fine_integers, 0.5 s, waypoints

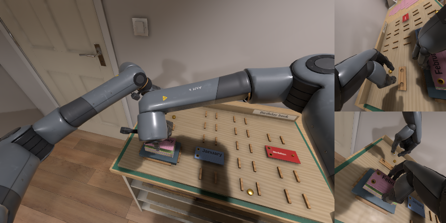R 466 40 89, -1 1 -100, 97 -24 -1, 54, tips 17 12 123, 27 81 125, 6 82 125, -14 42 56. L 602 43 122, 0 0 -100, -28 96 0, 7, tips 17 -29 123, 25 -63 125, 6 -44 75, -13 -40 67. Base. Camera 133 2 558, 73 2 -68, 3 -100 0
46568,3965,8872,-24629,-19285,78,5351,1657,1154,12347,2669,8143,12502,560,8168,12464,-1353,4248,5608,60246,4288,12181,4371,-31087,9,729,1702,-2948,12314,2493,-6290,12512,560,-4363,7497,-1307,-3995,6687,0,0,0

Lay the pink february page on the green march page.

46532,3981,8130,-24618,-19298,59,3854,1716,2179,12267,2678,7534,12475,560,7658,12384,-1341,4252,5599,60241,4324,12177,4371,-31084,18,764,1703,-2883,12313,2527,-6292,12512,560,-4417,7437,-1328,-4028,6642,3,0,1
